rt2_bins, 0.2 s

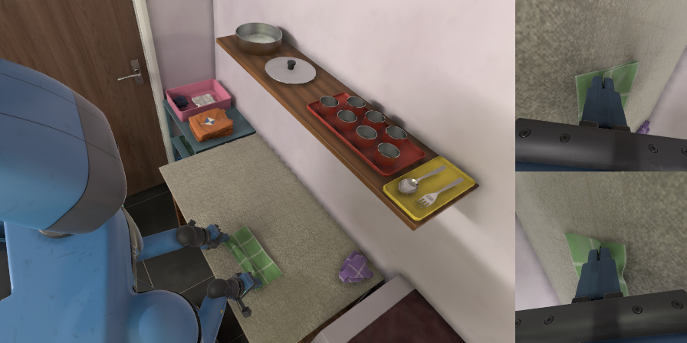R 422 -50 25, 72 1 -69, -69 0 -72, 2. L 409 181 25, 71 0 -70, 70 1 71, 2. Base. Camera 122 -367 1147, 40 53 -75, 84 -54 7

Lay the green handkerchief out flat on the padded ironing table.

0 128 128 128 128 128 128 255 128 128 128 129 128 128 255 128 128 128
